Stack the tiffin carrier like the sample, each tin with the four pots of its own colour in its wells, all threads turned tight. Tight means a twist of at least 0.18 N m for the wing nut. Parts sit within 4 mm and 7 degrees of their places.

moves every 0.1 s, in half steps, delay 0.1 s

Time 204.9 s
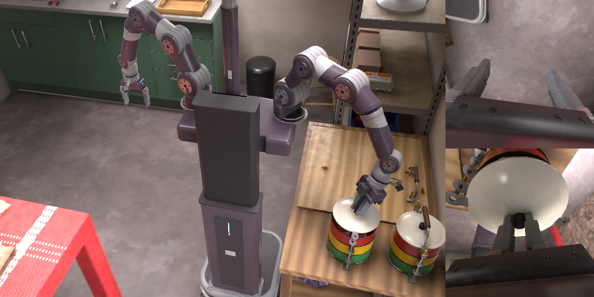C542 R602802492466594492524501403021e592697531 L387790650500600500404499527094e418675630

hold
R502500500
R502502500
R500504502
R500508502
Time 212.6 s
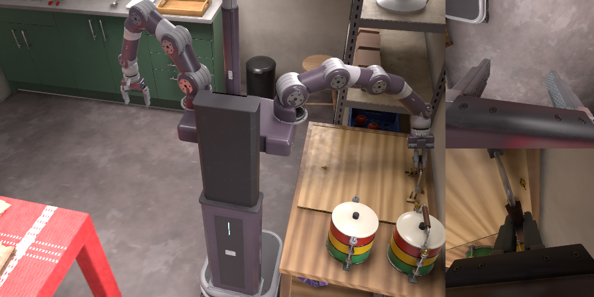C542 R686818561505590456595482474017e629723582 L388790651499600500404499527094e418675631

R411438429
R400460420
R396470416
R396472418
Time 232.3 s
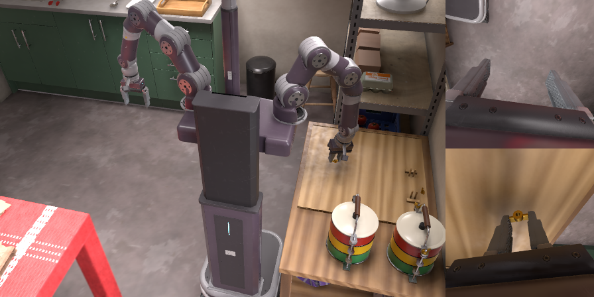C542 R610843600490596525402494484029e604719584 L387790651500600500404500527094e417674631

R538510507532466506500
R526526502522476506500
R516538499514486503500
R506526500506492498500
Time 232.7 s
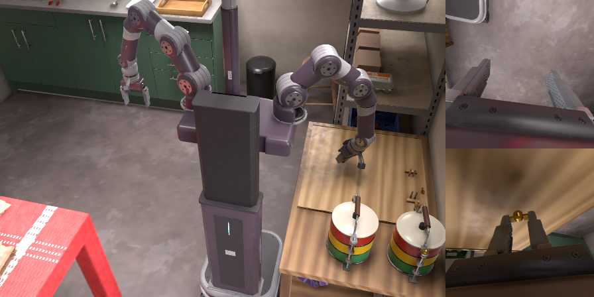C542 R618845601477588542409496459029e613728577 L387790651500600500404500527094e417674631

R502508500502498498500
R500498500
hold
hold
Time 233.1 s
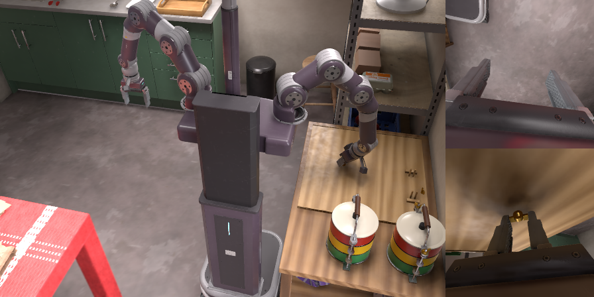C542 R619849601476587544410498456029e614732576 L387790651500600500404500527094e417674631

hold
R500502500
R500506500
R500510500
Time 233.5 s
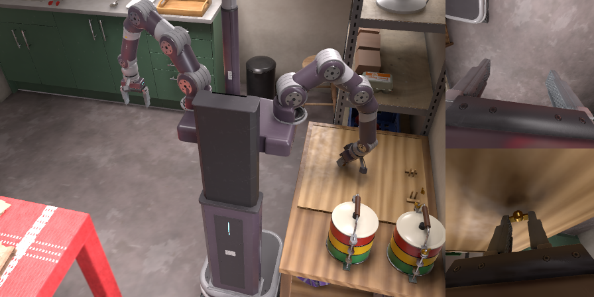C542 R619850602476587544410497456029e614733576 L387790651500600500404500527094e417674631

R500510500
R500510500
R500510498
R500500500
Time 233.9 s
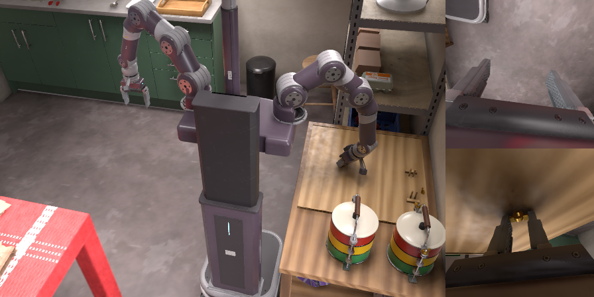C542 R619851602476586544410498456029e614735576 L387790651500600500404500527094e417674631

hold
R500500500
hold
hold
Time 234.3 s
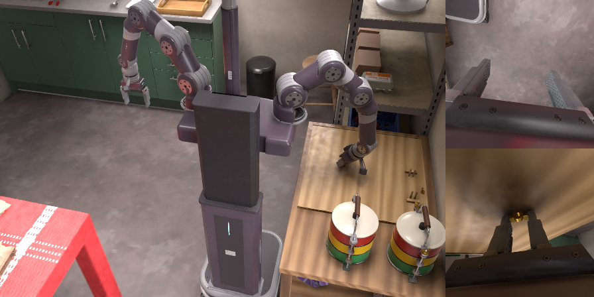C542 R619851602476587544410498456029e614734576 L387790651500600500404500527094e417674631

hold
R500500498500500500511
hold
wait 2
R500498500
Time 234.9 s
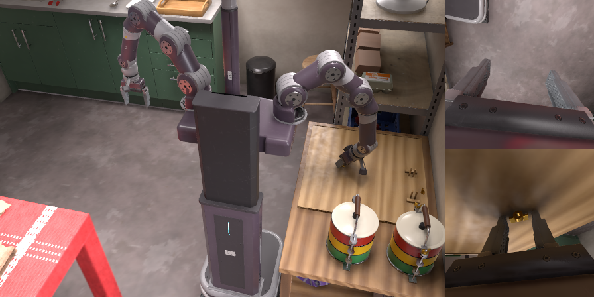C542 R619851601476587544410498456040e614734576 L387790651500600500404500527094e417674631

R500492498
R502486494
R507478488
R507474486
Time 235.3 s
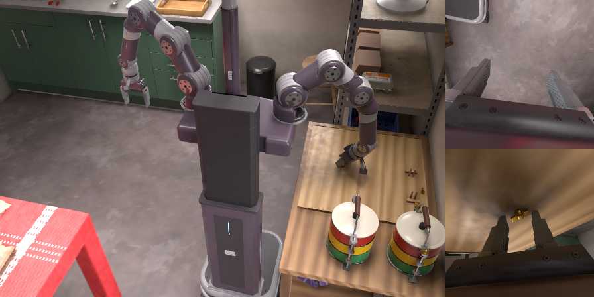C542 R619850601476587544410498456040e614733575 L387790651500600500404499527094e417674631

R507470486
R507468486498500500500
R505458492492500497500
R500452498484500493500
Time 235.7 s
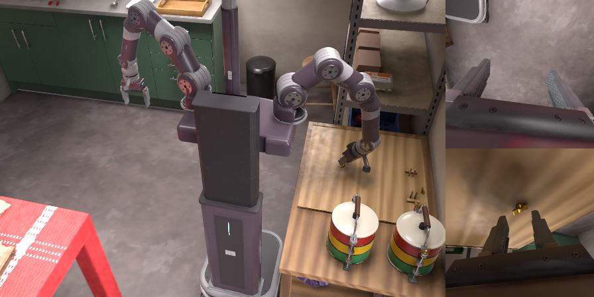C542 R621843598477587543410498456040e614727573 L387790651500600500404499527094e417674631

R498468502467498484500
R496492504452498476500
R498502504452500474500
R502502502460500477500
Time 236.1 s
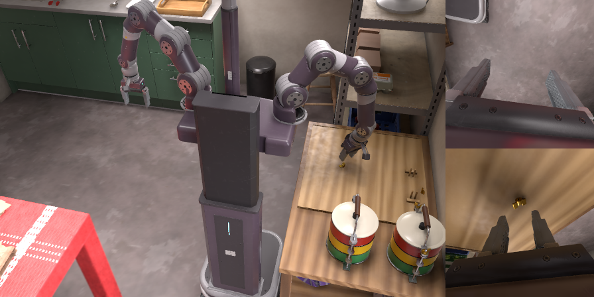C542 R620837598489598517410498456040e610713587 L387790651500600500404499527094e417674631

R502502502465500481500
R502504504463500479500
R500504502458500477500
R498502500450500474500
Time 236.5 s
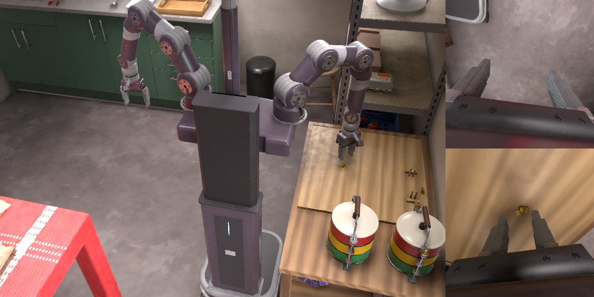C542 R621838598505599488410499457040e618712608 L387790651500600500404499527094e417674631

R496500500444500472500
R494500500444500472500
R494512500454500477500
R494522500465500483500
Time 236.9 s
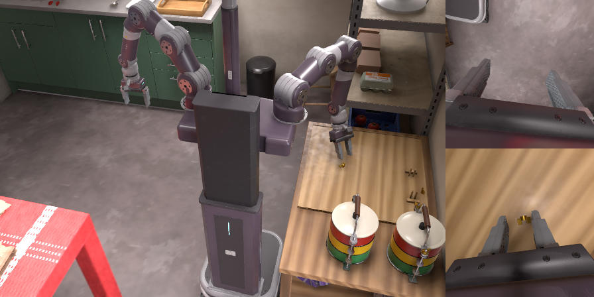C542 R620838598523584451410500457040e608723631 L387791651500600500404500527094e417674631

R498514498483500491500
R502504498
hold
hold
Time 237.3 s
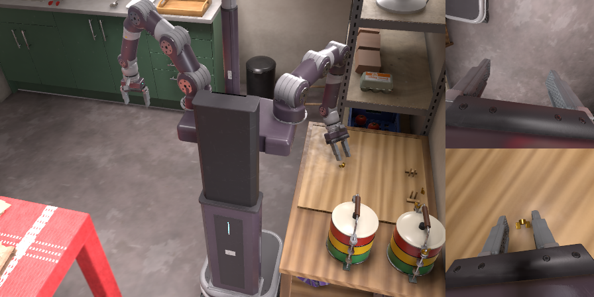C542 R620841598528576441410500457040e605728634 L387790651500600500404500527094e417674631

R500516496500498500500
R500534494
R500540494
R502534496
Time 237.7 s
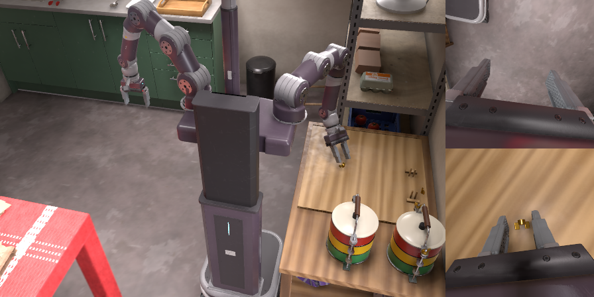C542 R620845598529576441410500456040e605732634 L387791651500600500404500527094e417674631

R502520498
hold
hold
hold
hold
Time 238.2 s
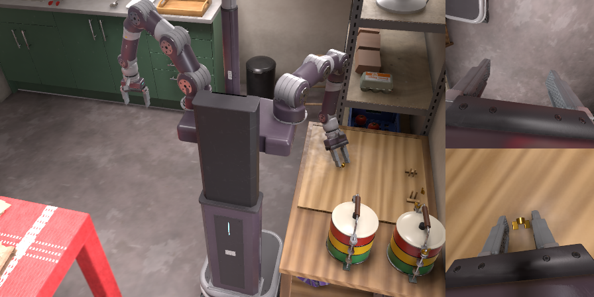C542 R620849597529576442410500456040e605736634 L387791651500600500404500527094e417674631

hold
R500504498
R500508498
R500510498
R500510498
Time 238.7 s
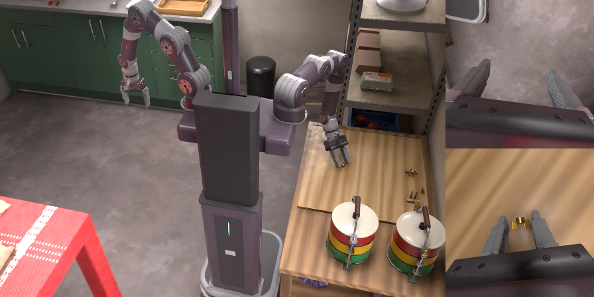C542 R620850597529576441410500456040e605737633 L387790651500600500404500527094e417674631

R500500498
hold
hold
hold
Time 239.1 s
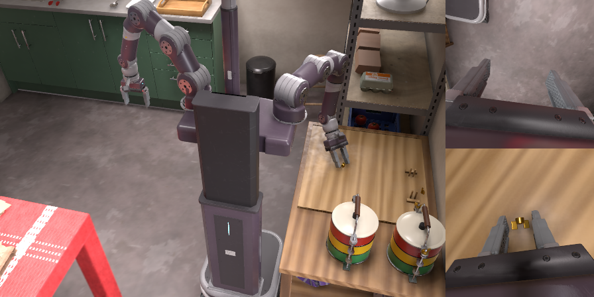C542 R620851597528576441410500456040e605738633 L387791651500600500404500527094e417674631

hold
hold
R500498500
hold
R500498498
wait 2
R500498498500500500460
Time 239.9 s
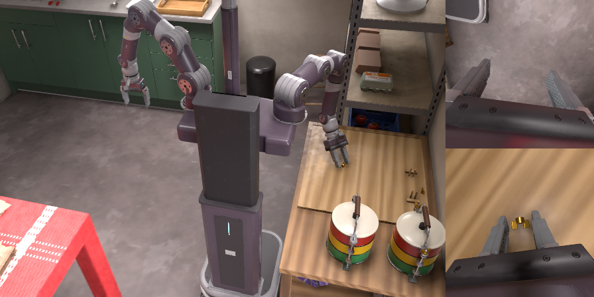C542 R620850597529576442410500456040e605737633 L387790651500600500404500527094e417674631

hold
hold
hold
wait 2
R500488498
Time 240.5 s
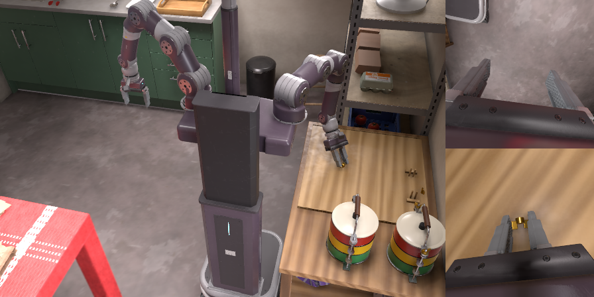C542 R620850597529576442410500456028e605737634 L387790651500600500404500527094e417674631

R500474498
R500460498
R500456498504500502500
R502472504517500509500
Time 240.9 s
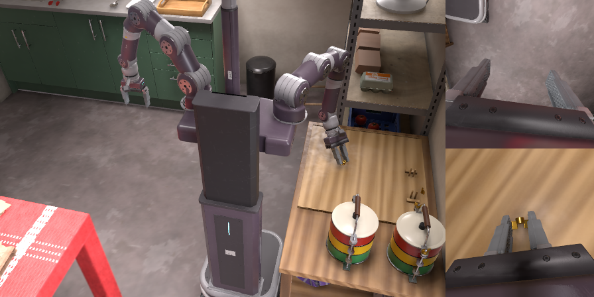C542 R620844598529576442410500456028e605729633 L387790651500600500404500527094e417674631

R501494508533500516500
R499502510543500521500
R497502512544500523500
R497500514544500523500
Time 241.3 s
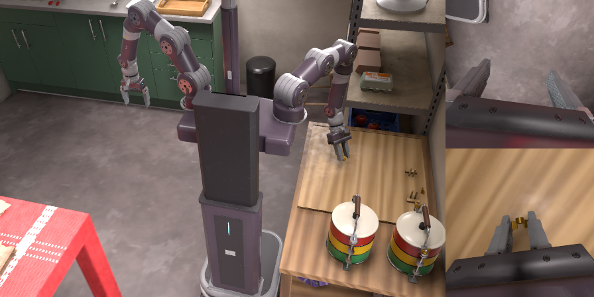C542 R620842600520589460410501456028e611721626 L387791651500600500404500527094e417674631

R499500514543500521500
R497498510533500518500
R498498506523500514500
R500498504519500509500
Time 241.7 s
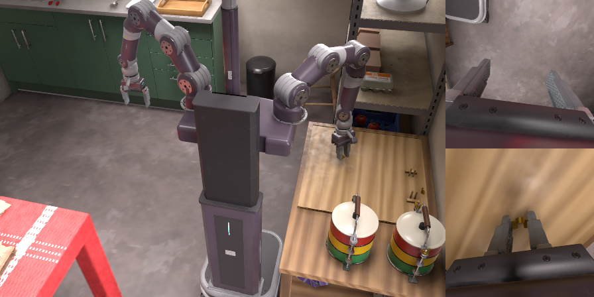C542 R619842603505599489410500456028e616715608 L387790651500600500404500527094e417674631

R502498506518500507500
R500498504517500509500
R496496502521500512500
R494496504527500516500
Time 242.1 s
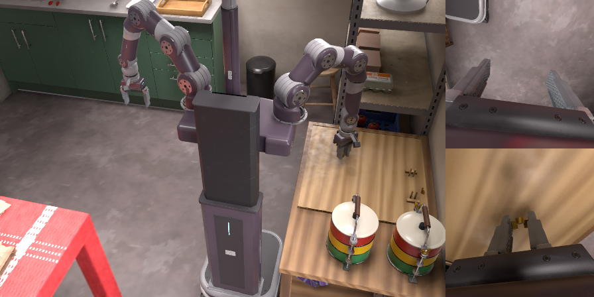C542 R619842604498600503410500456028e605717595 L387790651499600500404499527094e417674631

R493500510535498519500
R497506514541498519500e506536448 Le500498500
R499516514539500519500e527542460 Le498500500
R499532510529502514500e530552472 Le498500500
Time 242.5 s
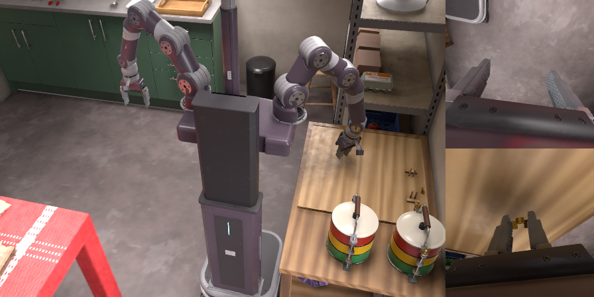C542 R618842606487596525410499456028e602722586 L387791651500600500404500527094e417674631

R500536504516500507500
R498522500506500502500
hold
hold
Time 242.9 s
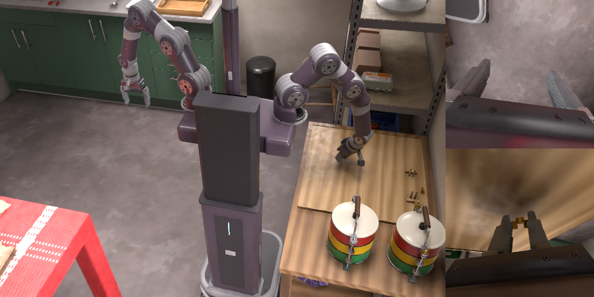C542 R618848608480590539410500456028e607731582 L388790651499600500404499527094e417674631

R500498500
R500500500
R500506500
R500510500
